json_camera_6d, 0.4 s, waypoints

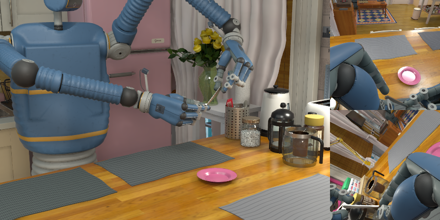R 158 -11 1982, 88 3 47, 42 41 -81, 0, tips 27 61 197, 31 87 200, 11 72 102, -18 68 90. L 239 -98 2003, -46 89 -6, -60 -25 76, 5, tips 27 -52 198, 29 -96 200, 11 -70 120, -18 -65 107. Camera 627, -1 -98 -22
{"right": {"position": [0.158, -0.011, 1.982], "rotation": [0.217, -0.912, -0.348, 0.420, 0.409, -0.810], "gripper": 0.000, "thumb": [0.027, 0.061, 0.197], "index": [0.031, 0.087, 0.200], "middle": [0.011, 0.072, 0.102], "ring": [-0.018, 0.068, 0.090]}, "left": {"position": [0.239, -0.098, 2.003], "rotation": [-0.658, -0.386, -0.647, -0.599, -0.253, 0.760], "gripper": 0.005, "thumb": [0.027, -0.052, 0.198], "index": [0.029, -0.096, 0.200], "middle": [0.011, -0.070, 0.120], "ring": [-0.018, -0.065, 0.107]}}

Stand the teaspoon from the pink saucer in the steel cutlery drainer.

{"right": {"position": [0.158, -0.011, 1.981], "rotation": [0.220, -0.910, -0.352, 0.418, 0.414, -0.808], "gripper": 0.000, "thumb": [0.028, 0.072, 0.194], "index": [0.032, 0.076, 0.197], "middle": [0.011, 0.072, 0.101], "ring": [-0.018, 0.068, 0.090]}, "left": {"position": [0.239, -0.098, 2.002], "rotation": [-0.664, -0.383, -0.642, -0.594, -0.250, 0.764], "gripper": 0.001, "thumb": [0.026, -0.053, 0.198], "index": [0.029, -0.096, 0.200], "middle": [0.010, -0.070, 0.120], "ring": [-0.019, -0.065, 0.107]}}
